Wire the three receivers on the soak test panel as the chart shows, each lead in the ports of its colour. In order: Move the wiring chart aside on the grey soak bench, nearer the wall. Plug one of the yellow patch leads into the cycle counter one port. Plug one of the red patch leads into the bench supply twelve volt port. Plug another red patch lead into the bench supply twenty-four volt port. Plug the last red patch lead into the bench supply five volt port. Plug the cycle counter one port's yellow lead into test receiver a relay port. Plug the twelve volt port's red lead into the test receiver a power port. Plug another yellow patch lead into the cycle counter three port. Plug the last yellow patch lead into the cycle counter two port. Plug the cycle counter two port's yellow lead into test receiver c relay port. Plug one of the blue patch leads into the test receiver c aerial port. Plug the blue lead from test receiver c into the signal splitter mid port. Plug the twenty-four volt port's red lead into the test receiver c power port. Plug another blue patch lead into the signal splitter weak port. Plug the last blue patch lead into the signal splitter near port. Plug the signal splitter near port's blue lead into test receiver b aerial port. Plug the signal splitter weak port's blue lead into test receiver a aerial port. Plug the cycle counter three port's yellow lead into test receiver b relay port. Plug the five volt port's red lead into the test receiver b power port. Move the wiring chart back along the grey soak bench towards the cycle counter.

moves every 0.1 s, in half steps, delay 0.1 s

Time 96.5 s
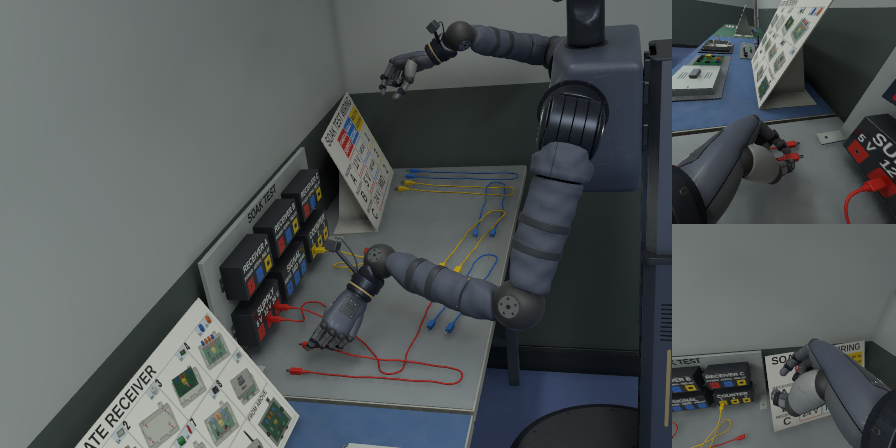C525 R514636731445575463428479566013t515527624i515566626m506544574r490540566l479539560e628635763 L455718589435574518526500596000t515462625i518441626m507456564r490458557l478459552e555692555

L496430512t502482493i502520492e474492512
L468456529t503479492i503522491r500499500e459490534
L444498540500498500500t503481493i503519492e452490550
L434532541t502487496i502513496e455488553
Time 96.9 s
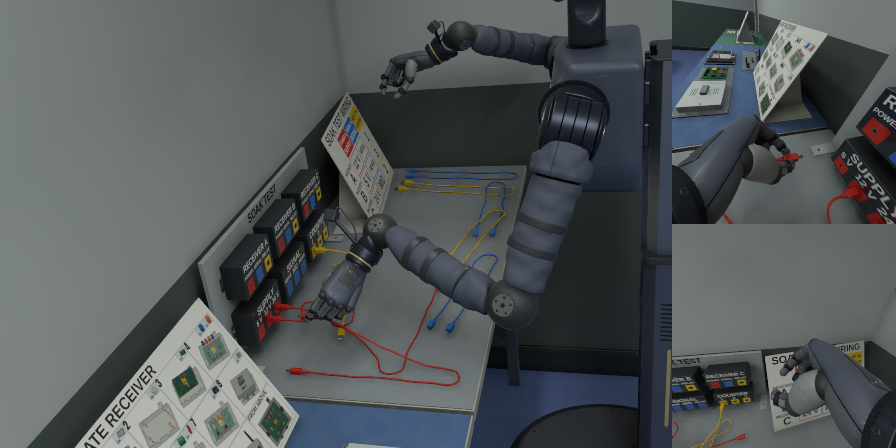C525 R515636731445575463428479566013t515527624i515566626m506544574r490540566l479539560e628635763 L454703591436574518526500596000t515463625i516442626m507455563r490458556l478458551e550690556

L440548533t502486495i501514495
L451546522t502484494i502517494
L464542513t502481493i503520492
L474532510t503479492i504522491
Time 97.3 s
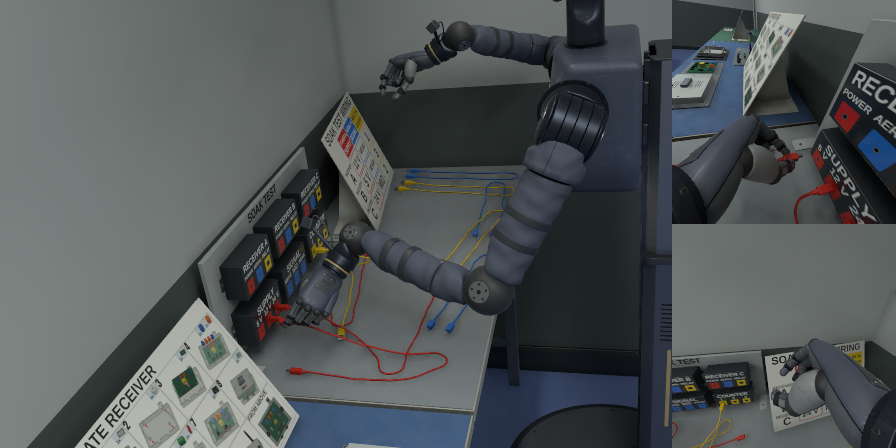C525 R514636731445575463428479566013t515527624i515566626m506544574r490540566l479539560e628635763 L442711598436574517526500597000t516463625i516441626m507455563r490457556l478458551e543688566

L483524506t503477491i505524490
L489514504t503479492i504522491
Lt502487496i503515495
Lt502488496i502513495
